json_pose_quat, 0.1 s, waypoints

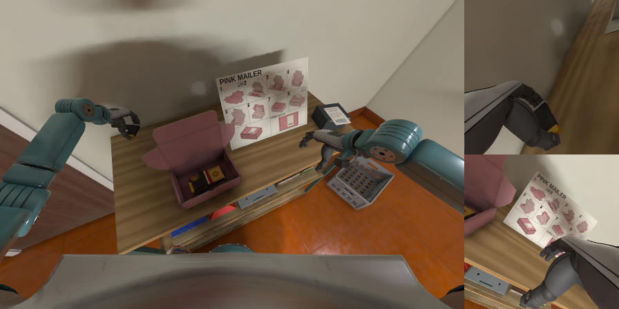R 430 -261 913, -2 9 -100, 97 26 0, 82, tips 15 -2 124, 21 95 126, 4 96 125. L 604 425 851, 0 0 -100, -100 7 0, 65, tips 15 -7 124, 21 -87 125, 4 -88 125. Base. Head 0 56. Camera 137 0 1357, 56 0 -83, 0 -100 0
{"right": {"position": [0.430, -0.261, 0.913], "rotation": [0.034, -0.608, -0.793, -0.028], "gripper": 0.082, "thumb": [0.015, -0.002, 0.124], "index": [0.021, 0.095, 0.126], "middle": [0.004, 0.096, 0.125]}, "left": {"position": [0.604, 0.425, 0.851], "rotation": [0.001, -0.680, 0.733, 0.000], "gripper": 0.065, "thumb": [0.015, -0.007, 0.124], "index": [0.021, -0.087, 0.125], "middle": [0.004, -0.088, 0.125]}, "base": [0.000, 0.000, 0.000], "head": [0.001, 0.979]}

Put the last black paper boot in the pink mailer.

{"right": {"position": [0.431, -0.261, 0.914], "gripper": 0.083, "index": [0.021, 0.096, 0.126]}, "left": {"position": [0.604, 0.425, 0.879], "rotation": [-0.003, -0.685, 0.729, 0.000], "gripper": 0.051, "thumb": [0.016, -0.023, 0.123], "index": [0.021, -0.076, 0.125], "middle": [0.004, -0.083, 0.125]}, "head": [0.002, 0.977]}
